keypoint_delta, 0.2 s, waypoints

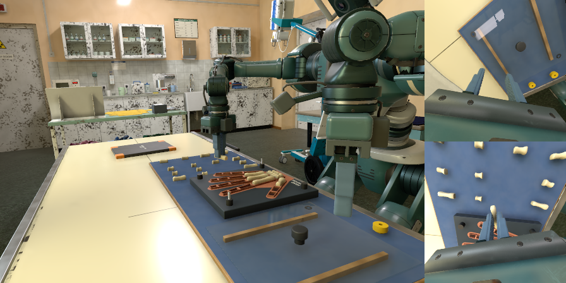R 14 222 867, -1 100 0, 75 1 66, 9. L 174 164 362, -1 100 0, 41 0 91, 46. Base. Camera 1034, -1 21 98, 100 4 0

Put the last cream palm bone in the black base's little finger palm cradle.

R577504449520499495483499505 L501501500499499500499499500 B500500500
